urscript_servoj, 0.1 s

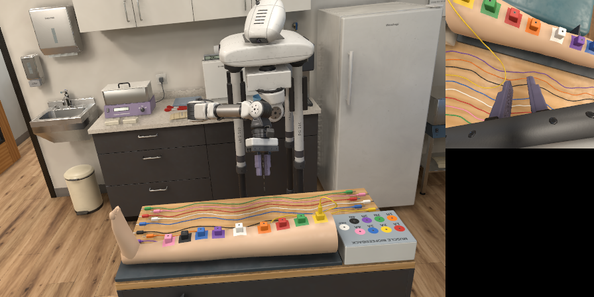R joints 73 99 -73 121 -97 83 21, 733 -88 1084, 48 -5 -88, 41 -87 28, 25. Torso joints 664. Base. Camera 1872 -174 1712, -91 -4 -42, 0 100 -9
servoj([1.2788, 1.7347, -1.2820, 2.1125, -1.6954, 1.4412, 0.3683])
rq_move(198)
set_torso([0.664])
set_base([0.000, 0.000, 0.0000])

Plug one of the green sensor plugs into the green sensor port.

servoj([1.3758, 1.7419, -1.3070, 2.0710, -1.6354, 1.4855, 0.0873])
